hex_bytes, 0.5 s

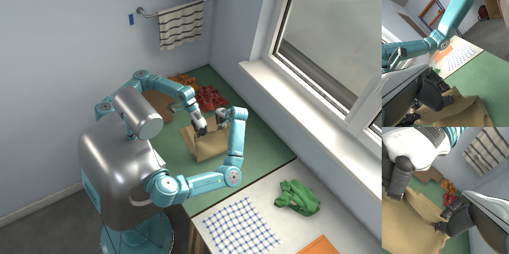R 188 1230 1009, -2 100 5, -41 -5 91, 3, tips 18 29 124, 21 47 125, 8 47 125. L 85 1230 936, 10 99 -11, -65 15 74, 2, tips 13 -29 124, 21 -46 124, 3 -46 125. Base. Camera 2218, 3 78 62, 100 -3 0

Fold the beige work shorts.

867BAC91C7B87FF830FFF80080080080080080080080080074CBA286392A8007FCFFF800800800800800800800800800800800800
